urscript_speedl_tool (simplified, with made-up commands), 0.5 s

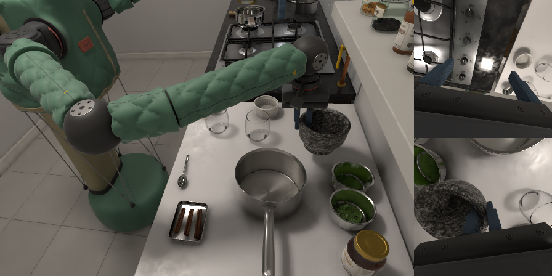R 216 503 574, 7 100 -2, -96 7 27, 16. L 234 329 1017, 0 100 0, -18 0 -98, 110. Camera 1507, -7 67 74, 99 11 0

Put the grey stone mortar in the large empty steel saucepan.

right: speedl(in_tool([0.156, 0.113, -0.118, 0.00, 0.00, 0.00]), a=5)
right: rq_move(240)
left: speedl(in_tool([0.000, 0.000, 0.000, 0.00, 0.00, 0.00]), a=5)
left: rq_move(0)
